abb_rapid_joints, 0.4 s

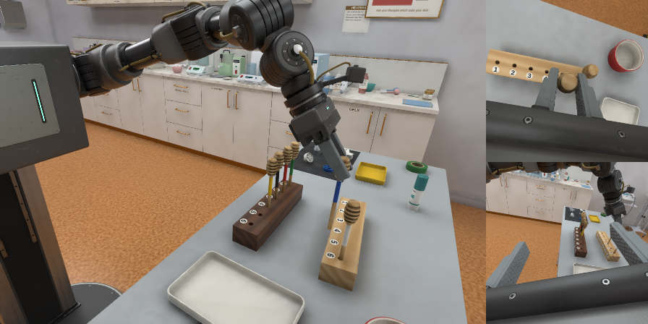R joints 71 47 -31 101 -59 39 -126, 524 -173 1198, 1 99 -12, 92 4 40, 110. L joints 111 12 -110 47 -65 2 -48, 805 227 1057, 58 5 -81, 8 -100 0, 24. Torso joints 653. Camera 876 -243 1265, -46 79 -42, 86 52 3
T_ROB_R: MoveAbsJ [71.1,47.4,-31.1,100.9,-58.8,39.3,-125.5], vmax, fine, tool0;
T_ROB_R: g_MoveTo 110.0;
T_ROB_L: MoveAbsJ [110.8,11.8,-110.4,46.8,-64.7,2.4,-47.6], vmax, fine, tool0;
T_ROB_L: g_MoveTo 23.8;
Set_torso [653.4];

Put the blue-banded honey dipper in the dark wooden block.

T_ROB_L: MoveAbsJ [114.7,27.6,-102.5,85.7,-71.9,-8.7,-31.8], vmax, fine, tool0;
T_ROB_L: g_MoveTo 0.0;
